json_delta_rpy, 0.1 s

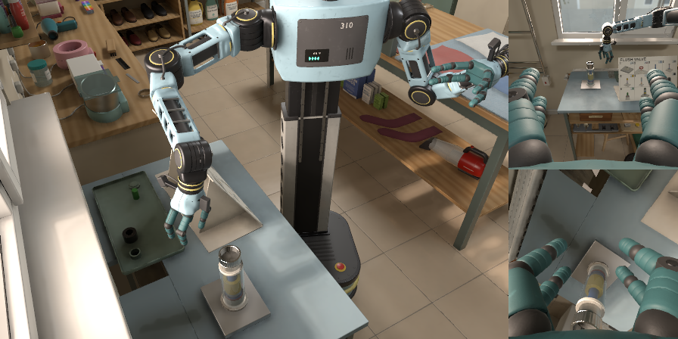R 531 -427 212, 6 -18 -98, -83 54 -16, 55, tips 19 -36 131, 19 36 131, -19 36 131, -19 -35 131. L 331 272 450, 40 -92 -7, -92 -40 -2, 112, tips 19 66 131, 19 -66 131, -19 -66 131, -19 66 131. Base. Camera 1267 -291 1015, -76 4 -65, 8 100 -3

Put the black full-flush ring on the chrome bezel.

{"right": {"position": {"x": -14.1, "y": -16.9, "z": -8.0}, "rotation": {"roll": -1.8, "pitch": 1.0, "yaw": -0.7}, "grip": 0.50}}
